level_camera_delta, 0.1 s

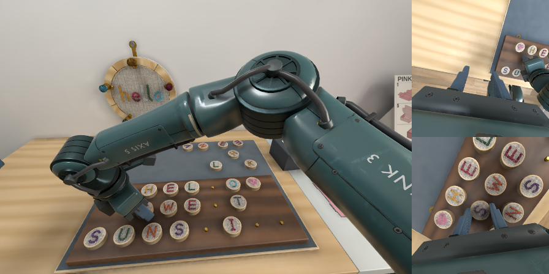R -157 370 255, 21 95 22, 74 0 -68, 41. L -383 183 207, -1 99 14, 100 0 7, 50. Base. Camera 413, 0 53 85, 100 0 0

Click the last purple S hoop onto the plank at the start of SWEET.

R500503500499500500490 L499501501500500500500 B500500500
